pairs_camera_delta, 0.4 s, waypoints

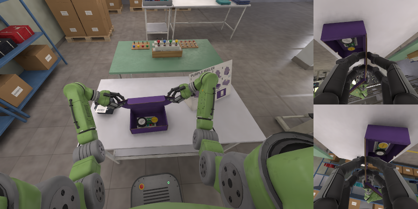R 90 -41 748, -72 35 60, 9 90 -42, 0, tips 19 -6 146, 18 6 146, -18 5 146, -18 -7 146. L -222 -12 727, 68 21 70, -14 -90 41, 0, tips 18 7 146, 18 -5 146, -18 -5 146, -18 7 146. Base. Head -7 53. Camera 773, 0 -60 -80

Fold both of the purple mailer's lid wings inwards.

R: position x=-1 y=+13 z=-7 rotation rx=-0.2 ry=+8.9 rz=+18.7 thumb thumb_x=+0 thumb_y=+30 thumb_z=-20 index index_x=+0 index_y=-39 index_z=-32 middle middle_x=+0 middle_y=-40 middle_z=-32 ring ring_x=+0 ring_y=+41 ring_z=-32 | L: position x=+3 y=+12 z=-7 rotation rx=+0.2 ry=-8.6 rz=-18.5 grip=+1 thumb thumb_x=+0 thumb_y=-29 thumb_z=-20 index index_x=+0 index_y=+42 index_z=-35 middle middle_x=+0 middle_y=+40 middle_z=-32 ring ring_x=+0 ring_y=-42 ring_z=-33 | base forward=+0 left=+0 turn_left=+0.0 | head pan=-0.2 tilt=+0.0
